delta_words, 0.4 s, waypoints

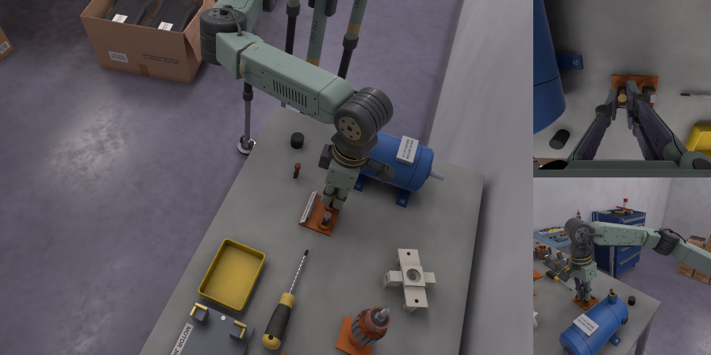R 166 712 413, 0 100 0, -36 0 -93, 12. Camera 768, 3 84 54, 100 -4 0

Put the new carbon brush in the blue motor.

R up 4 close 3
